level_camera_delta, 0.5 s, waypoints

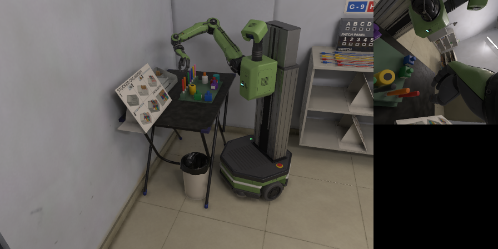R -73 721 1832, -27 86 -43, 75 -10 -66, 20, tips 15 29 125, 23 64 126, 6 64 125, -10 41 66. Base. Camera 1628, -3 53 85, 100 6 0

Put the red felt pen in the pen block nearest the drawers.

R500536500500500501501t500500500i500501500m500500500r500500499 B500500500
